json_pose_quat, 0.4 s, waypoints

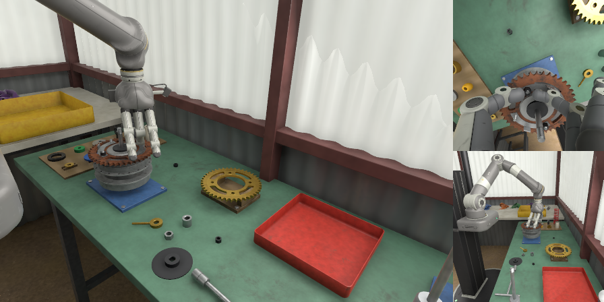R 487 174 881, 0 0 -100, -32 -95 0, 13, tips 0 -19 158, 30 123 159, 0 17 160, -30 124 158. Base. Camera 140 -581 1243, 61 66 -44, 75 -66 5
{"arm": {"position": [0.487, 0.174, 0.881], "rotation": [0.002, 0.986, -0.164, 0.001], "gripper": 0.013, "thumb": [0.000, -0.019, 0.158], "index": [0.030, 0.123, 0.159], "middle": [0.000, 0.017, 0.160], "ring": [-0.030, 0.124, 0.158]}, "base": [0.000, 0.000, 0.000]}

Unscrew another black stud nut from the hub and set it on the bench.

{"arm": {"position": [0.486, 0.175, 0.881], "rotation": [0.002, 0.898, -0.440, 0.001], "thumb": [0.000, -0.020, 0.158], "index": [0.030, 0.124, 0.157]}}
